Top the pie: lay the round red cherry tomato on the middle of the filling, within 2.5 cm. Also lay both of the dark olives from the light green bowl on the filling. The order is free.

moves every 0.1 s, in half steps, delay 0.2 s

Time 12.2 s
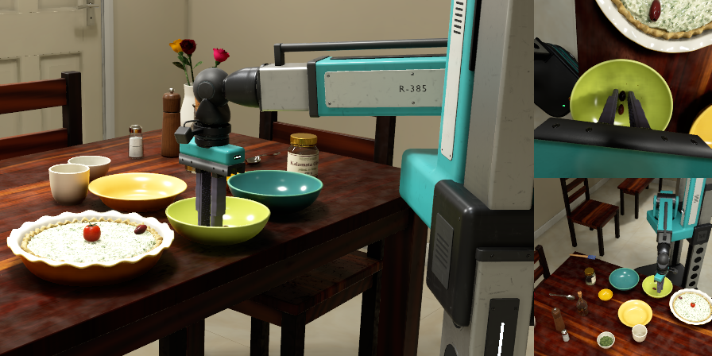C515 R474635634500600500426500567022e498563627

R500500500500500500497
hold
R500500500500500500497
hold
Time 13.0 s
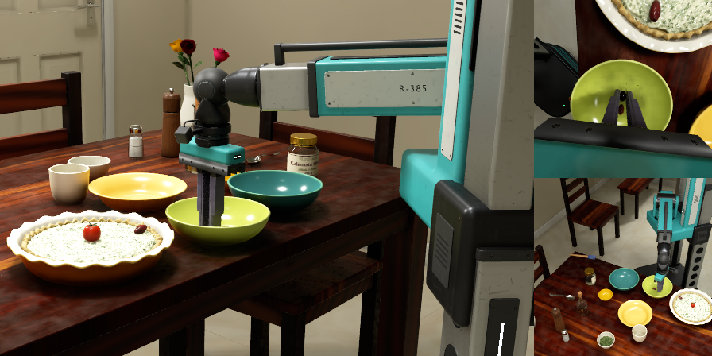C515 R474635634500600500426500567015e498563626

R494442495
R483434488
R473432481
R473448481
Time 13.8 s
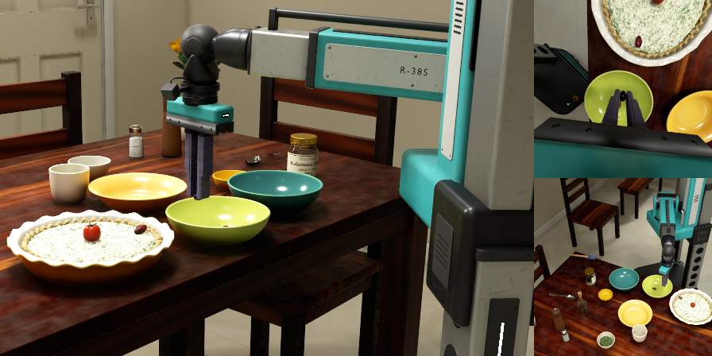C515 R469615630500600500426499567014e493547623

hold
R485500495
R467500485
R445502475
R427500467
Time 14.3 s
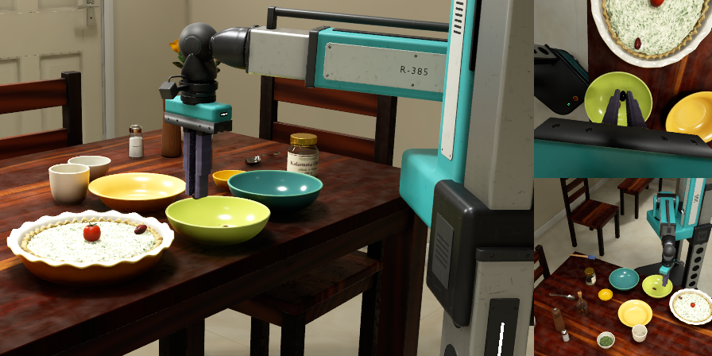C515 R467615629500600500426500567015e492546622

R414500461
R409500459
R411504460
R416508462
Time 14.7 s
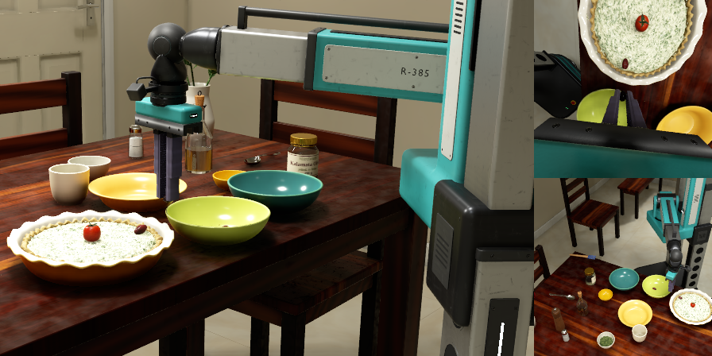C515 R453615623500600500426500567015e477546617

R429518468
R443528475
R464534484
R480536491
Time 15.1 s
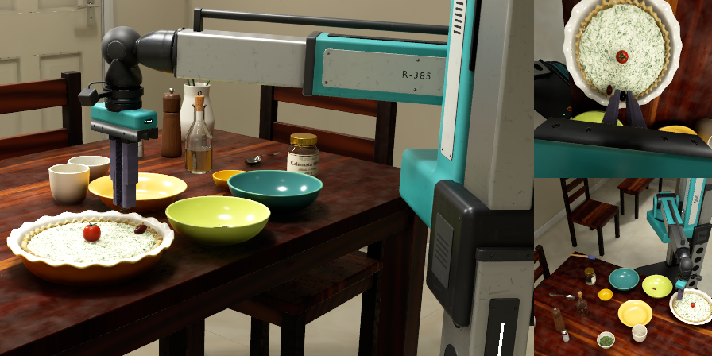C515 R436617615500600500426500567015e460548611

R493530497
R500520500500500500512
R500510500
hold
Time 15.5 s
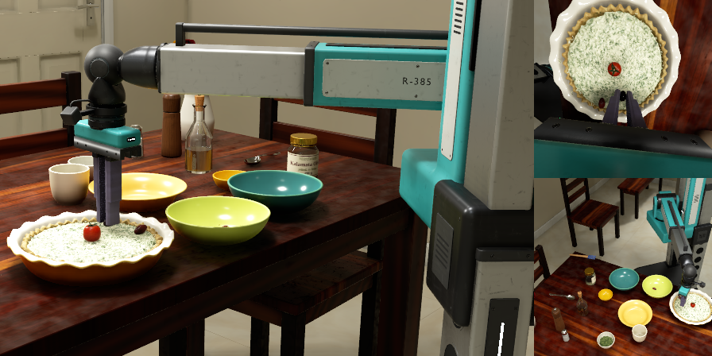C515 R430624613500600500426500567015e455554609

R500500500
hold
hold
hold
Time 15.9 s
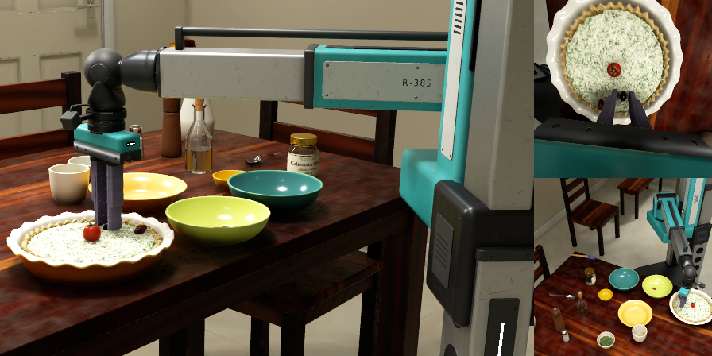C515 R430626613500600500426500567027e455555609

hold
R500486500
R504470502
R512454508
R528446517
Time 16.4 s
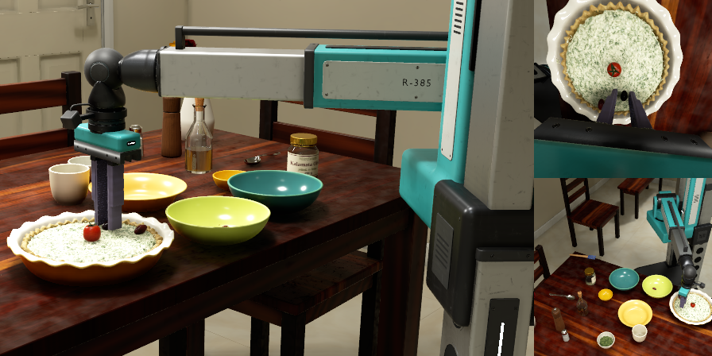C515 R430625613500600500426500567027e455554609

R554460531
R577480543500500500503
R591500552
R592508555
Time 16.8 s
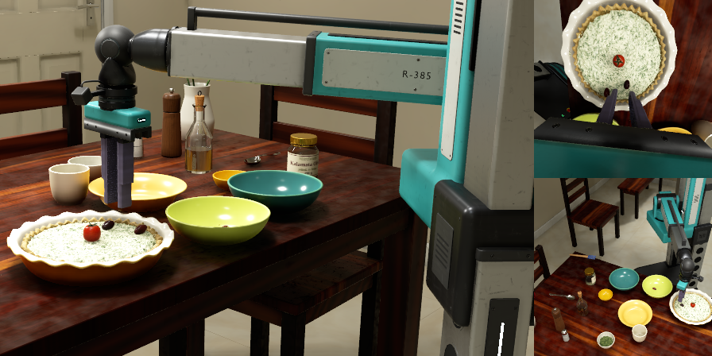C515 R436615616500600500426500567027e461546612

R592514555
R592516555
R591516552
R585514549
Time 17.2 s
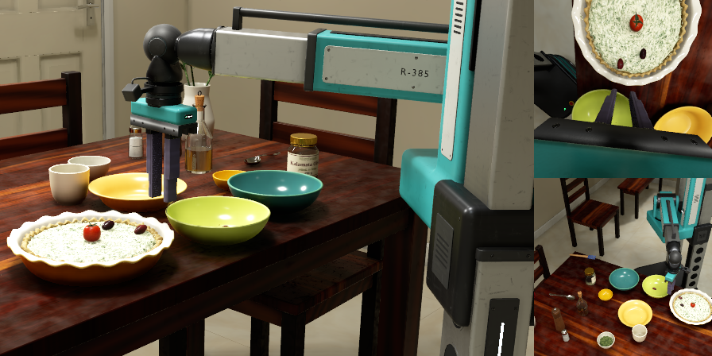C515 R455616627499600500426499567030e480547621

R574512544
R561510536
R543508526
R528506517
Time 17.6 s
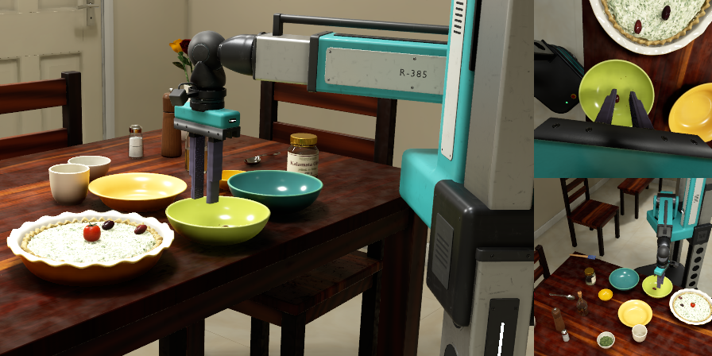C515 R473619637499600500426499567030e497550629

hold
R504500502
hold
hold
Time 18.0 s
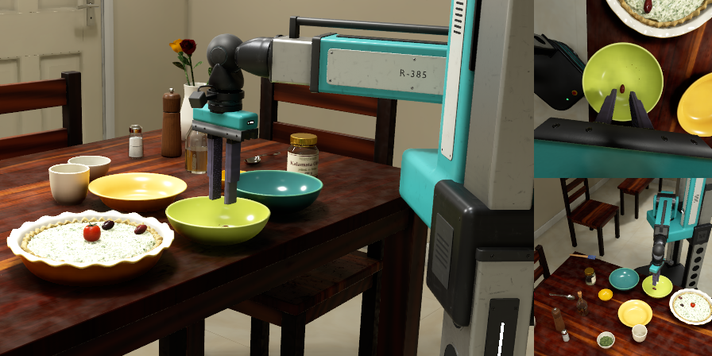C515 R480621641500600500426500567030e503551632

hold
R502514501
R504530502500498500500
R505546504
R503552503500500500497
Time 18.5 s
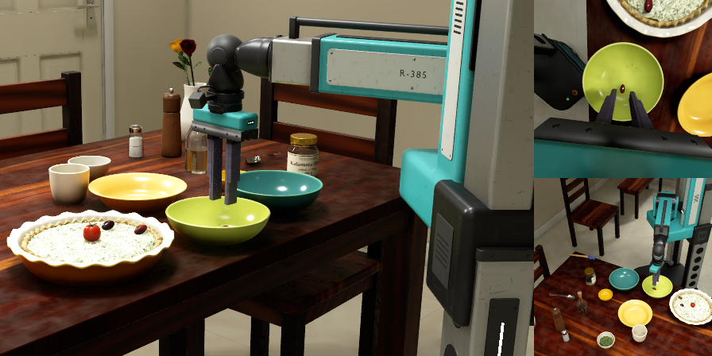C515 R480622641500600500426500567030e503552632

R502550501
R500542500500498500500
R500530500
R500518500500500500497
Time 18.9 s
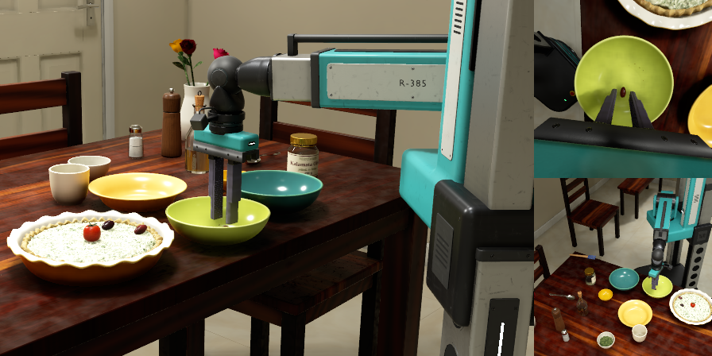C515 R481632642500600500425500566030e504560632

R500508500
R500502500499500502497
hold
R502500501500500500497
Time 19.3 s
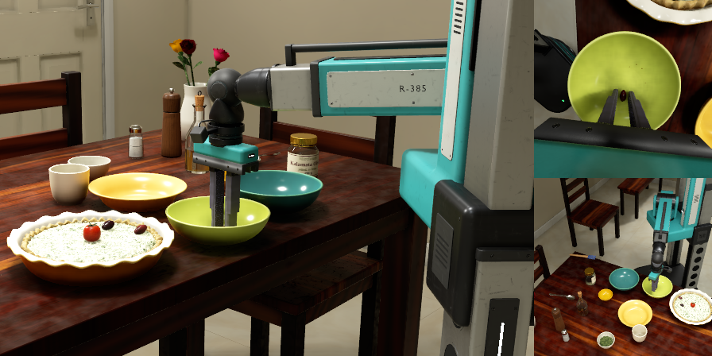C515 R481637642500600500425500566024e503564632

hold
R500500500500500500497
hold
R500500500500500500497
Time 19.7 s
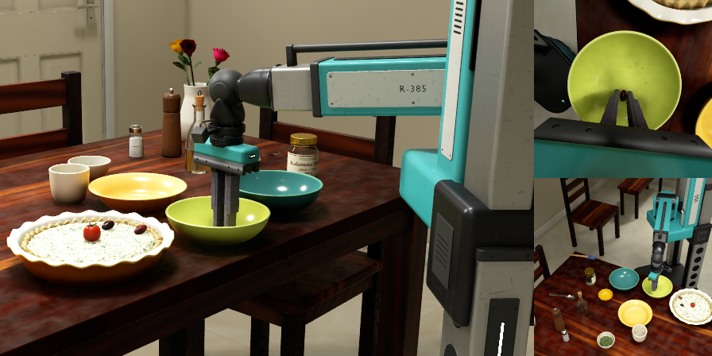C515 R481637642500600500425500566018e504564632

hold
R500492500
R500480500
R498462499
R496446498
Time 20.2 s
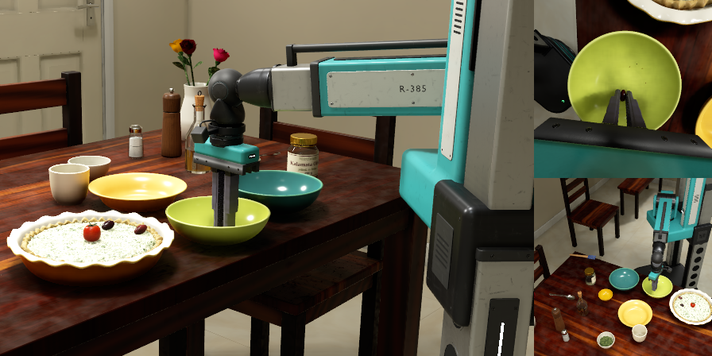C515 R481636642500600500425500566013e504564632

R488432492
R479426484
R474436480
R478456481
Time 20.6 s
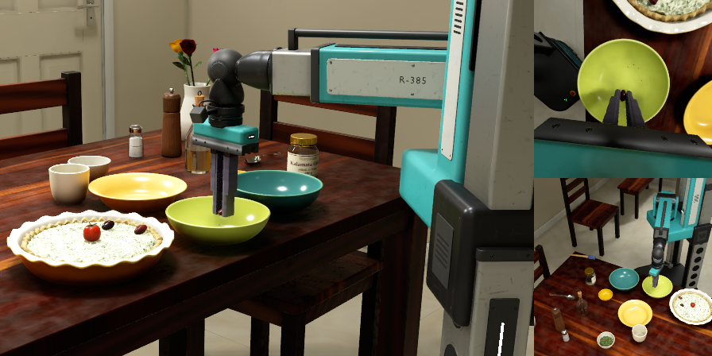C515 R480625641500600500425500566013e503555632

R484476486
hold
hold
hold
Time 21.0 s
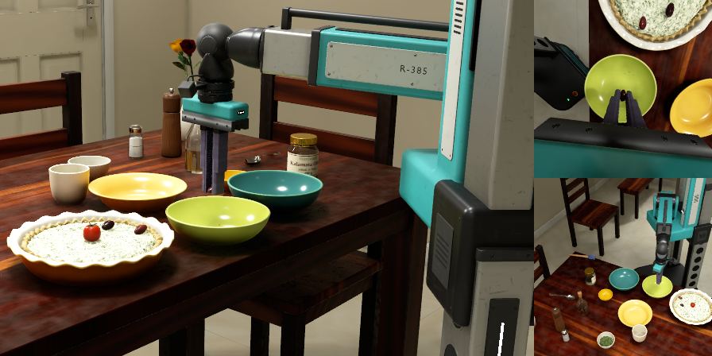C515 R475615637500600500425500566013e499546629

hold
R490500489
R477500474
R459500455
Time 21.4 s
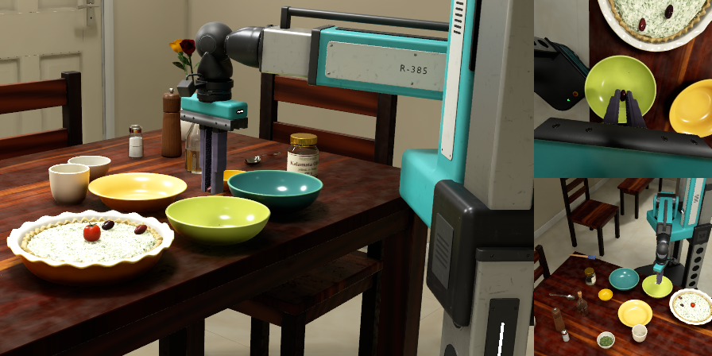C515 R475615637500600500425500566013e499546629

R448500441
R440500429
R435500425
R432500423
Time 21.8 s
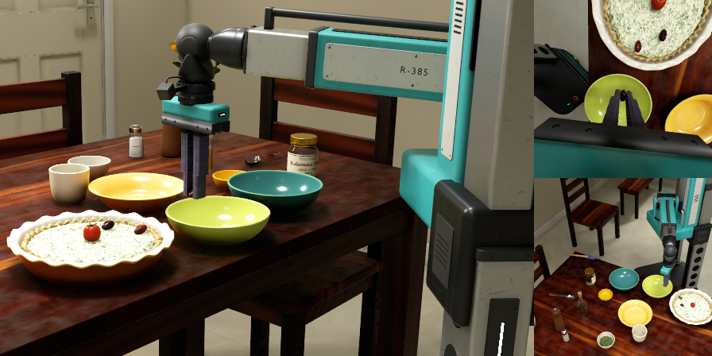C515 R466615627500600500425500566013e491546622

R433500424
R437504426
R441510432
R451522443
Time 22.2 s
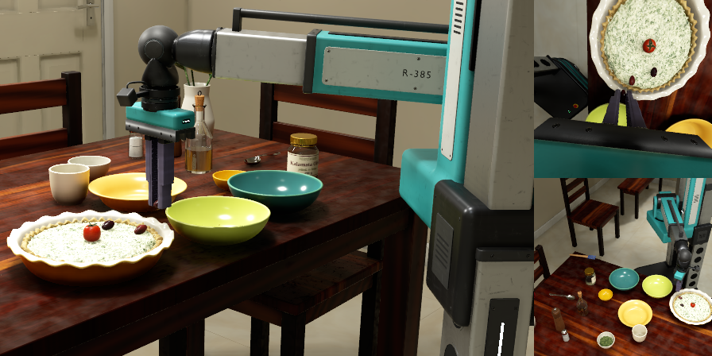C515 R452615610500600500425500566013e478546608

R461530456
R476536471
R489536486
R497530497
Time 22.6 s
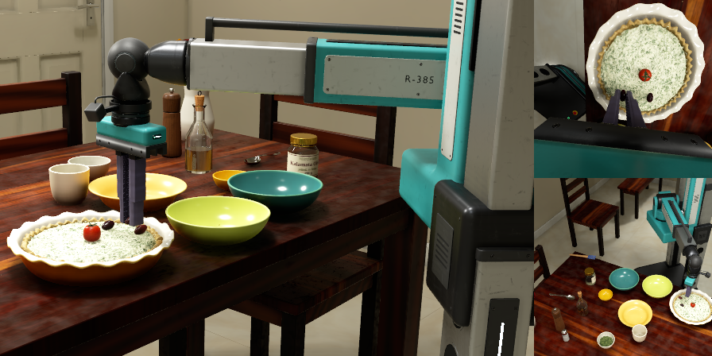C515 R442620599500600500425500566013e467550598

R500520500500500500512
R500510500
hold
hold
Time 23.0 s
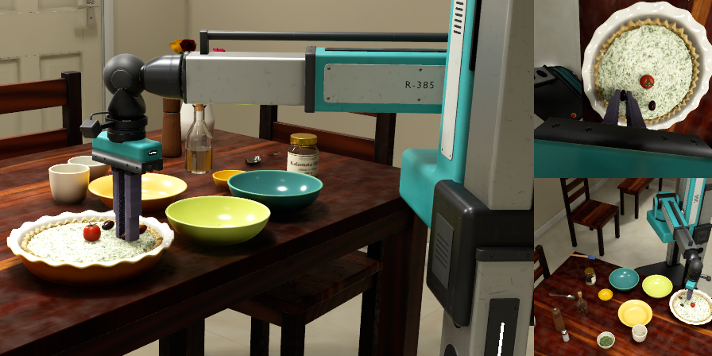C515 R441626598500600500425500566013e466555596

hold
hold
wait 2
R500482500
R502462501
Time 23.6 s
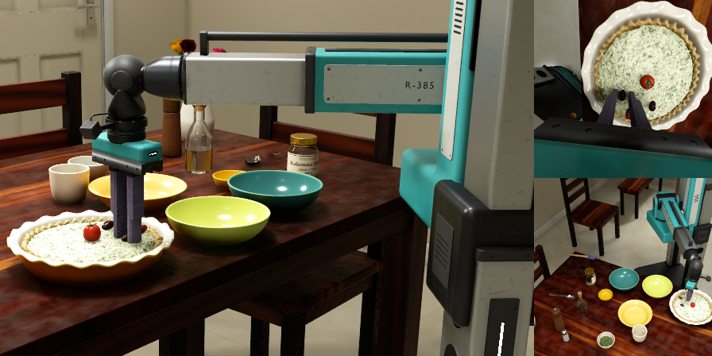C515 R441626598500600500425500566025e466555596

R511440500
R521424498
R529428498
R536442499
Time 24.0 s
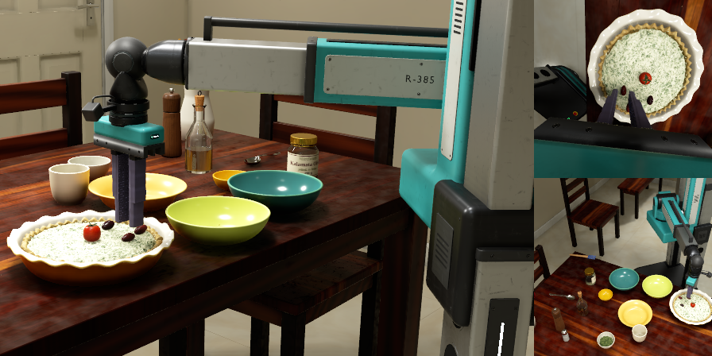C515 R442617598500600500425500566025e467549596

R531460499
R521476498
R512488499
hold
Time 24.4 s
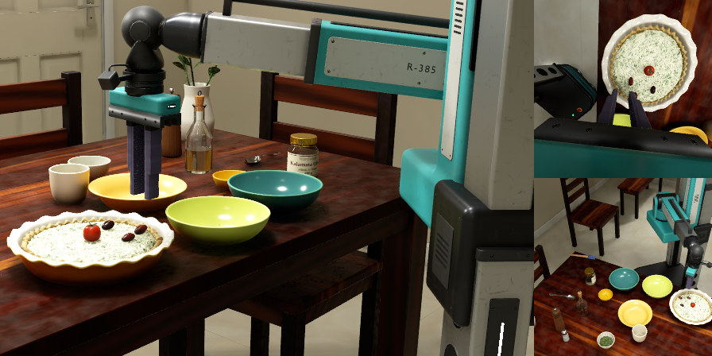C515 R449606598500600500425499566025e473539596

hold
hold
hold
hold
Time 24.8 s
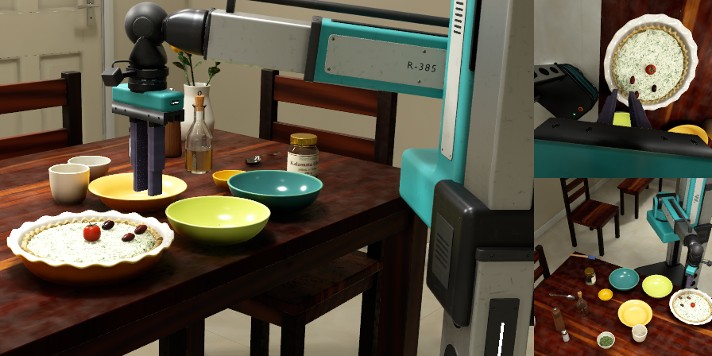C515 R450605597500600500425500566025e475537596

hold
hold
hold
hold
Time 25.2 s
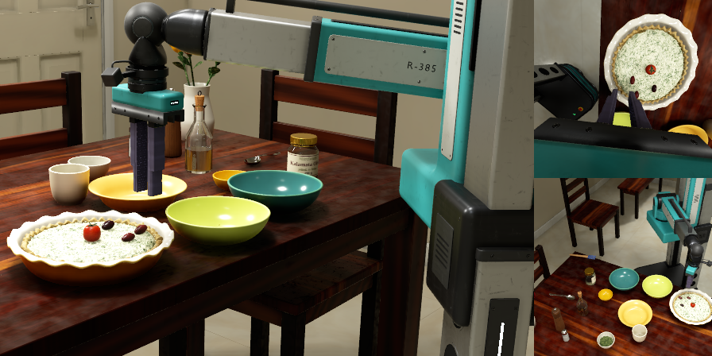C515 R450605597500600500425500566025e475537596

hold
hold
hold
hold
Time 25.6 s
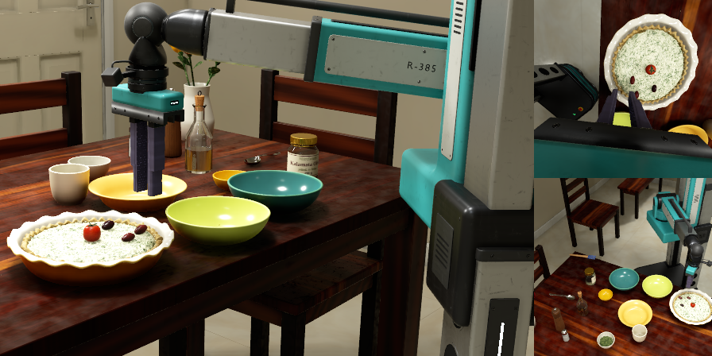C515 R450605597500600500425500566025e475537596

done
